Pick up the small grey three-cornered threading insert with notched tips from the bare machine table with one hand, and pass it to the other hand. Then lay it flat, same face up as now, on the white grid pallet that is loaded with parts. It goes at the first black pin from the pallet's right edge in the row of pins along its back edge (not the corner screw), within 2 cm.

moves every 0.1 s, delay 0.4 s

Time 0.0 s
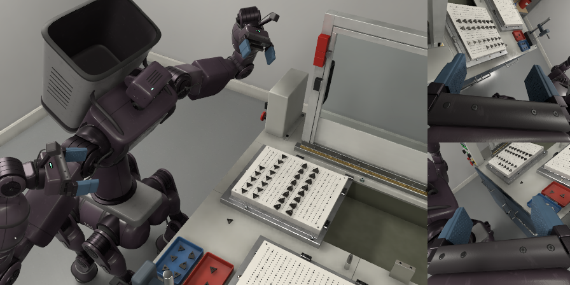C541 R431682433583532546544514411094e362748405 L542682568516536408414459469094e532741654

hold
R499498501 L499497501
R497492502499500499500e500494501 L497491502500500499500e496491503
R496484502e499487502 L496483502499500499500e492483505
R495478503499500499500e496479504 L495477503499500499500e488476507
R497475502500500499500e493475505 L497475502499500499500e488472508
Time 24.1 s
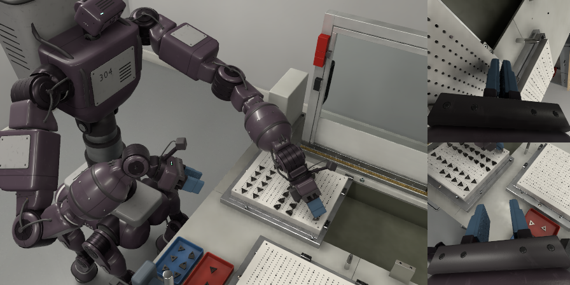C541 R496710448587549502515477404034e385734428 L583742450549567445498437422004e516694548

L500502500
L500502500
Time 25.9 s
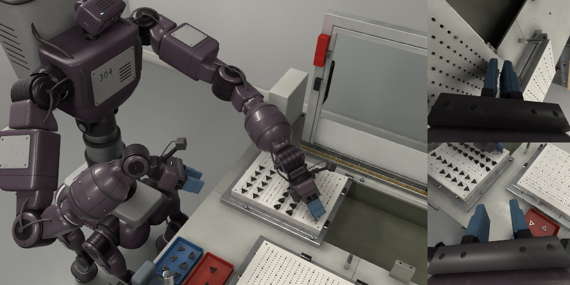C541 R496710448587549502515477404034e385734428 L584743451549567445498437422008e516695549

L500495506
L499490507
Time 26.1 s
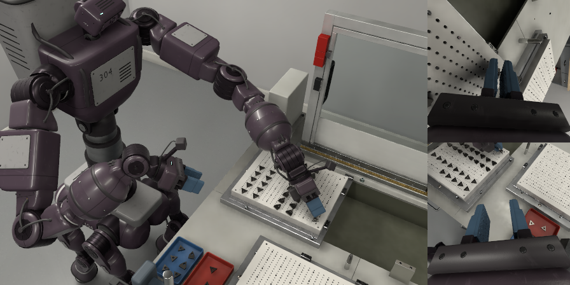C541 R496710447587548502515477404034e385734428 L583743452549567445498437422008e518695551

L496482508500500500522
L494470509
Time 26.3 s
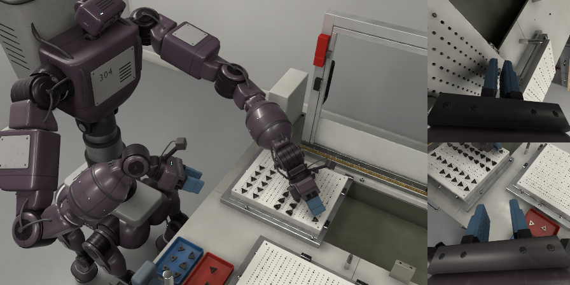C541 R496710447587548502515477404034e385734428 L583743453549567445498437422008e519695552

L492460511
L490456513
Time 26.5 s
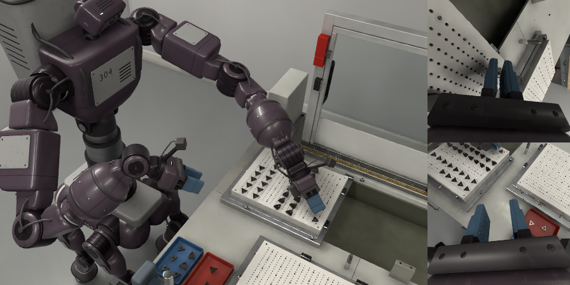C541 R496710447587548502515477404034e385734428 L583742454549567445498437422008e520695554

L489460512
L491469510
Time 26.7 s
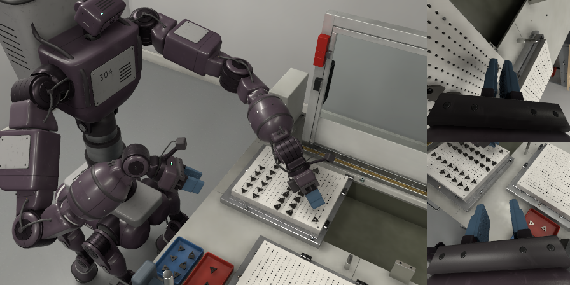C541 R496710448587548502515477404034e385734428 L583739455549567445498437422008e523693558

L494481506
L498491503
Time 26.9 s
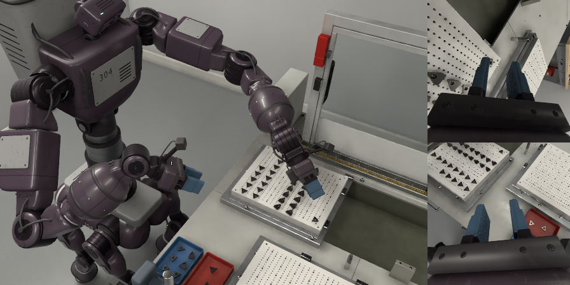C541 R496710447587548502515477404034e385734428 L580728458549567445498437422030e527689564

hold
hold
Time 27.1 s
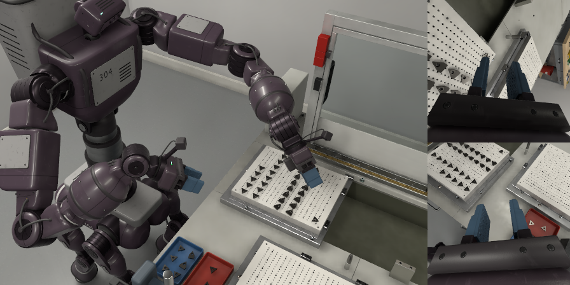C541 R496710448587548502515477404034e385734428 L578720461549567445498437422030e529685569

L499500499
hold
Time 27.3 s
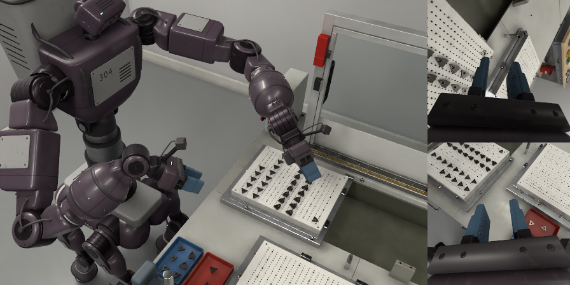C541 R496710448587548502515477404034e385734428 L577716462549567445498437422030e531683571

hold
hold
hold
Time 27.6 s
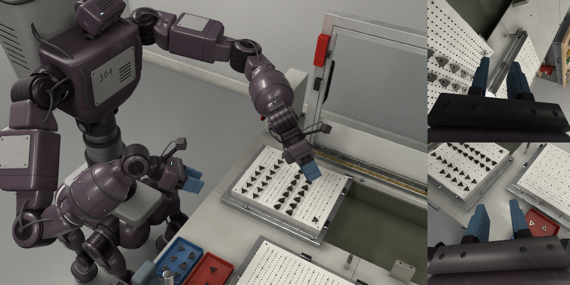C541 R496710448587549502515477404034e385734428 L577716462549567445498437422030e531683571

hold
hold
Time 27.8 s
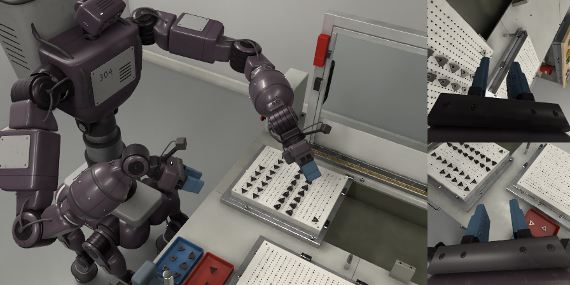C541 R496710448587548502515477404034e385734428 L577716462549567445498437422030e531683571

hold
hold
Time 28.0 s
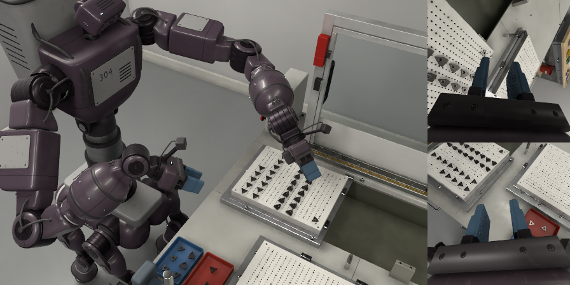C541 R496710448587548502515477404034e385734428 L577716462549567445498437422030e531683571

hold
hold
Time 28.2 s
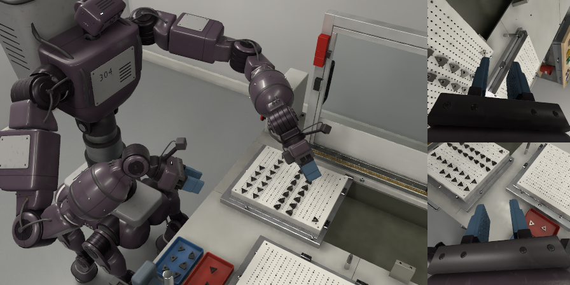C541 R496710448587548502515477404034e385734428 L577716462549567445498437422030e531683571

hold
hold
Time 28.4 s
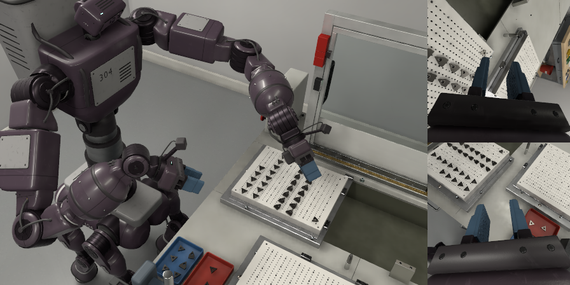C541 R496710448587548502515477404034e385734428 L577716462549567445498437422030e531683571

done
